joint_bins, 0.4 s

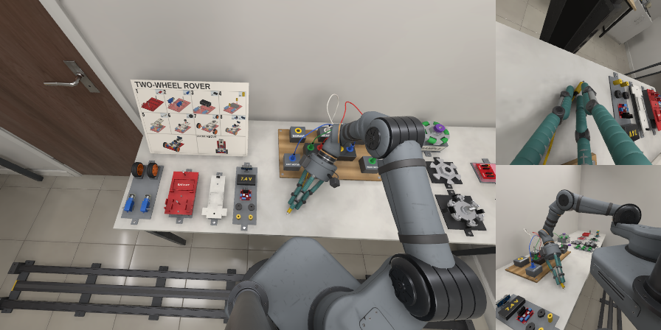R joints 9 -59 72 80 6 87 -97, 261 263 21, -76 -13 -64, -63 -11 77, 20. Torso joints 767. Base. Camera -18 214 781, 31 34 -89, 74 -68 0

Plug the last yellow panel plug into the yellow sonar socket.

128 128 129 128 129 127 128 1 128 128 128 128
